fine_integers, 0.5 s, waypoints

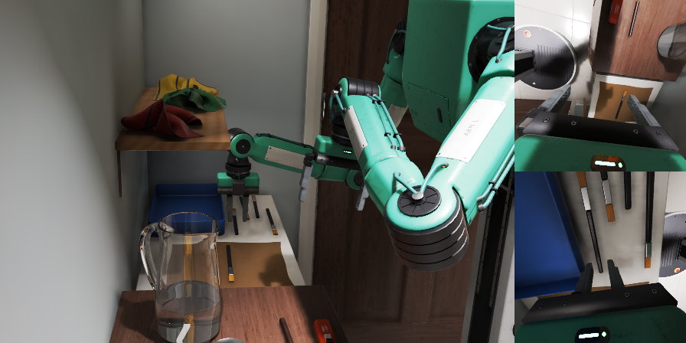R 534 -262 41, 0 1 -100, -100 1 0, 28. L 374 132 234, 18 0 -98, 98 0 18, 110. Base. Camera 639 1175 618, -10 -95 -30, -99 10 2
53442,-26209,4133,-22060,22304,78,2785,37446,13153,23378,21253,21336,1907,11000,0,0,0

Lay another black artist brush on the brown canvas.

53651,-32483,2965,-21916,22534,-23,2785,37445,13170,23374,21244,21331,1920,11000,-3,-10,-2
